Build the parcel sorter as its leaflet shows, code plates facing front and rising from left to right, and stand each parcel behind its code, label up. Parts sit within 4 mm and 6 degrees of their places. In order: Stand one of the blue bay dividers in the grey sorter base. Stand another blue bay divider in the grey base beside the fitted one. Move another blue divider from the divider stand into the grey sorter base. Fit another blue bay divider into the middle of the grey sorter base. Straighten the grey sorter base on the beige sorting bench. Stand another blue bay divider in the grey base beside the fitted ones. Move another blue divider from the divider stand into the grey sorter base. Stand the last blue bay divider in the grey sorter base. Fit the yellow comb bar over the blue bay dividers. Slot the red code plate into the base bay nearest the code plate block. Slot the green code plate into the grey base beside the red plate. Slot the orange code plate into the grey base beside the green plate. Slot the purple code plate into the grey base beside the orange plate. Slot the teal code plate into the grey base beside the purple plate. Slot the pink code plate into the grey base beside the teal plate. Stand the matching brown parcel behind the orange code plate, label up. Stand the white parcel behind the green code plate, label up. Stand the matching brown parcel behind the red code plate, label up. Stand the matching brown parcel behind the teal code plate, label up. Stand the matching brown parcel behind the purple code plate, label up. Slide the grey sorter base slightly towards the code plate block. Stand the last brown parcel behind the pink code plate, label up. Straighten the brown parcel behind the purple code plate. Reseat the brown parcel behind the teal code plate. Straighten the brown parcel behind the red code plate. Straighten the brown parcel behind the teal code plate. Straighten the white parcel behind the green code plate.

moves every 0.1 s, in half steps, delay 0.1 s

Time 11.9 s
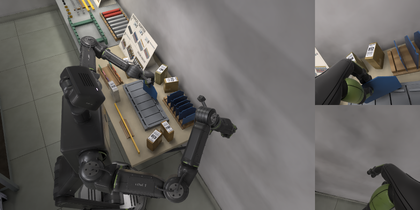C553 R575736387500600500598500521096t515488623i523606624m506606625r490540566l479539560e522722319 L489788502505600498426503433000t515461624i524447626m506446625r490459556l478459551e398716514

L466498458503564497500
L487498450503564497500e478478488
L506498442503566497500
L518498436503566495500
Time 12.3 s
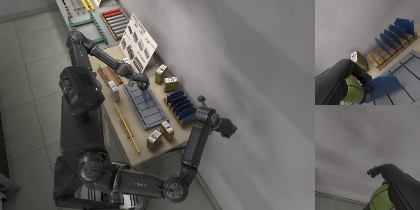C553 R575736387500600500598500521096t515488623i523606624m506606625r490540566l479539560e522722319 L484788493506600499403506477000t515461624i524447626m506446625r490457556l478458551e392709511

L524498432503564495500
L528496433505564494500
L530498434505566494500
L532500438502566493500
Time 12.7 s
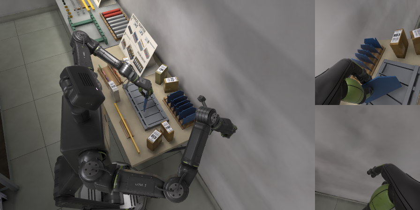C553 R575736387500600500598500521096t515488623i523606624m506606625r490540566l479539560e522722319 L491788477509600497406509532000t515461624i524447626m506446625r490457556l478458551e400714515

L534498440500564494500
L535498437500564494500
L535498437502566493500
L534498440502562493500
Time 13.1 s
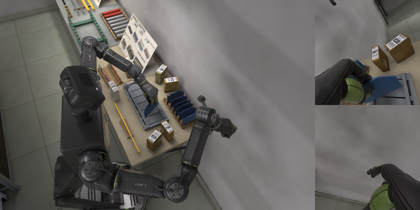C553 R575736387500600500598500521096t515488623i523606624m506606625r490540566l479539560e522722319 L498788465511599493428512568000t515461624i524447626m506446625r490457556l478458551e413730517

L530502447500554494500
L517518468501534496500
L506530486501516498500
L498522494
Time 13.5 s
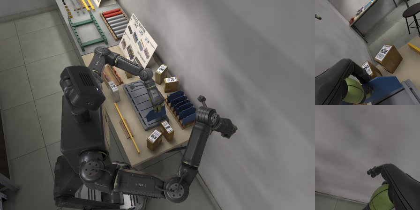C553 R575736387500600500598500521096t515488623i523606624m506606625r490540566l479539560e522722319 L504792456511599490456514589000t515461624i524447626m506446625r490457556l478458551e423741515

L497506497500500500500
hold
hold
hold
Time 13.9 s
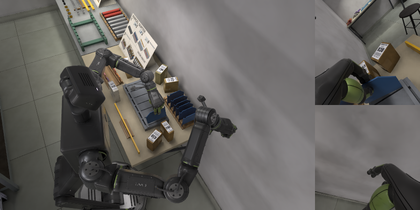C553 R575736387500600500598500521096t515488623i523606624m506606625r490540566l479539560e522722319 L503793456511599490456514589000t515461624i524447626m506446625r490457556l478458551e423742515

hold
L499496498
L497494497
hold
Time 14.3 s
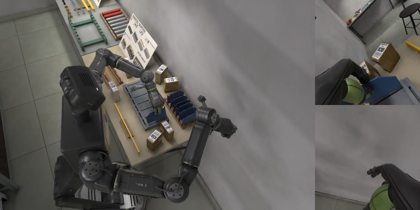C553 R575736387500600500598500521096t515488623i523606624m506606625r490540566l479539560e522722319 L503793456511599490456514589000t515461624i524447626m506446625r490457556l478458551e423742515

hold
hold
L502502501499498498500
L505506503
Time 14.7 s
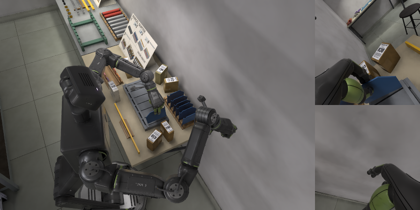C553 R575736387500600500598500521096t515488623i523606624m506606625r490540566l479539560e522722319 L504793456512599490456515588000t515461624i524447626m506446625r490457556l478458551e423742515

L504508501499498498500
L501506498
L498502499
L498500499
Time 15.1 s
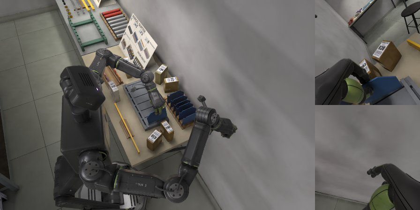C553 R575736387500600500598500521096t515488623i523606624m506606625r490540566l479539560e522722319 L504795456513599489455515588000t515461624i524447626m506446625r490457556l478458551e423742515

hold
hold
L499500496
L499504496
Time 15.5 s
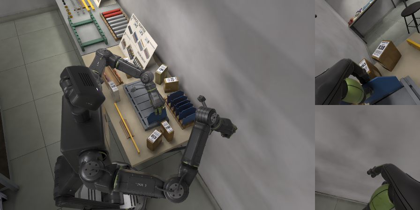C553 R575736387500600500598500521096t515488623i523606624m506606625r490540566l479539560e522722319 L504795456513599489455515588000t515461624i524447626m506446625r490457556l478458551e423743515

L499508496
L497512497
L496512493504498501500
L497512490506494505500
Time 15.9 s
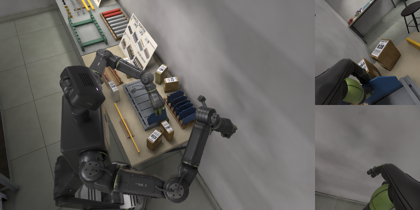C553 R575736387500600500598500521096t515488623i523606624m506606625r490540566l479539560e522722319 L504798456513599490455515588000t515461624i524447626m506446625r490457556l478458551e423744515

L504514493503494510500
L510520499499498517500
L514522504495498518500
L514520506494500516500
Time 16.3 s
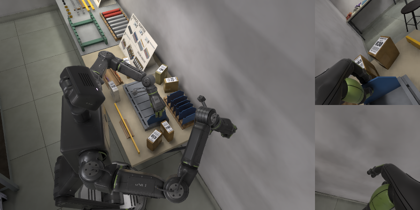C553 R575736387500600500598500521096t515488623i523606624m506606625r490540566l479539560e522722319 L506803456502599490451510586000t515461624i524447626m506446625r490457556l478458551e428748513

L509512502497500509500
hold
R497498497 L498500499500500500500
hold
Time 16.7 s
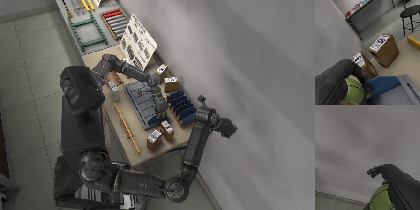C553 R575736387500600500598500521096t515488623i523606624m506606625r490540566l479539560e522722319 L507804456498599488450509586000t515461624i524447625m506446625r490457556l478458551e431750512

hold
Lt501494499i499504499m500503499
L499498498t500498500i500501500m500501500
Lt500501500i500499500m500499500
L498496499t500503500i500497500m500497500
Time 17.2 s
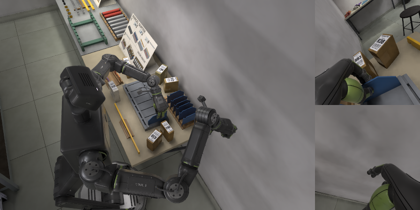C553 R575736387500600500598500521096t515488623i523606624m506606625r490540566l479539560e522722319 L507804456497599488450509586001t514462624i524446626m506445625r490457556l478458551e431750512

L498492499t500505500i500495500m500495500
L499484498t500508500i500491500m500493500r500502504l500501504
L499466498t501505500i500493500r500501504l500501503
L500450500500494500500r500502507l501502506e500476508
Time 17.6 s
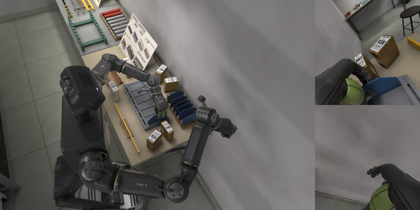C553 R575736387500600500598500521096t515488623i523606624m506606625r490540566l479539560e522722319 L507801456498599488450509586015t514468624i524439626m506439625r490459559l478459554e430748513

L505456511501474502500l500501503
L512468519501454502500r500500503l500500503
L514478525501444502500r500500502l500500502
L514484527501440502500r500500502
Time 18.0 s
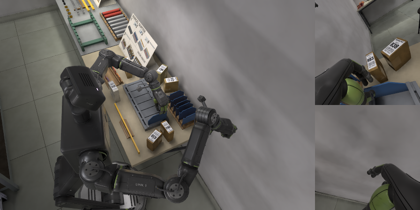C553 R575736387500600500598500521096t515488623i523606624m506606625r490540566l479539560e522722319 L510794460500599488427508568016t515469624i524437626m506438625r490459564l478460558e426742515

L517486528501438502500
L518488526501436504500r500500502l501500501
L518490526501436504500
L519490528501436502500
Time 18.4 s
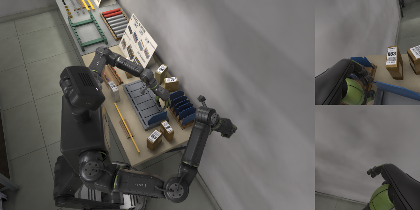C553 R575736387500600500598500521096t515488623i523606624m506606625r490540566l479539560e522722319 L514791468503599490402505521016t515469624i524437626m506438625r490459566l479461559e423740516

L517492528499436502500
L517496528499436502500
L519496528499436502500
L519498528499436502500
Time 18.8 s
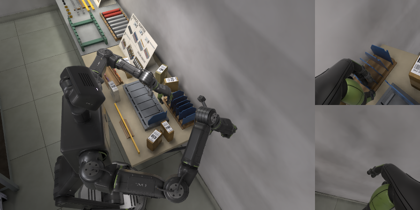C553 R575736387500600500598500521096t515488623i523606624m506606625r490540566l479539560e522722319 L519791475506599490404503472016t515469624i524437626m506438625r490459566l479461559e426744515

L519498528501436502500e542528487
L519496530501436502500
L519496528499438502500
L517498528497438503500
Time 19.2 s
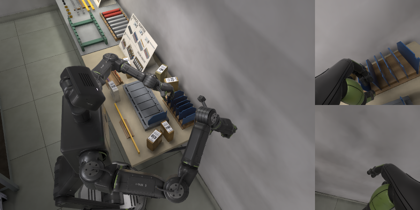C553 R575736387500600500598500521096t515488623i523606624m506606625r490540566l479539560e522722319 L523791482508599492428501431016t515469624i524437626m506438625r490459566l479461559e436750511

L517498528499436502500
L519498528498436501500
L519498528498438501500
L517498528499438502500e556514471
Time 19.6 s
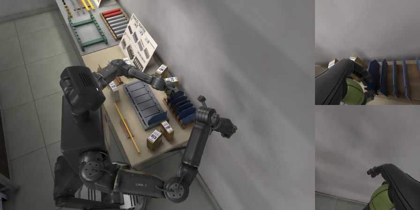C553 R575736387500600500598500521096t515488623i523606624m506606625r490540566l479539560e522722319 L527791488510599494463498407016t515469624i524437626m506438625r490459566l479461559e447756505

L517496528498438501500e555510469
L517498528500438500500e553510467
L517500528498438501500e556484477
L517498528498440501500e554450492
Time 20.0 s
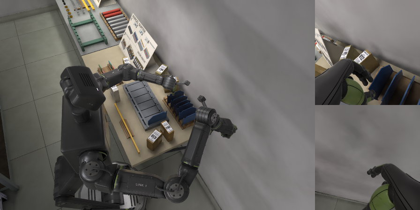C553 R575736387500600500598500521096t515488623i523606624m506606625r490540566l479539560e522722319 L531791496512599497516495401016t515469624i524437626m506438625r490459566l479461559e459756499

L517496528499442498500e551438495
L514498525499448498500e543450491
L507510517499466498500e528476489
L502522506500484500500e513504488
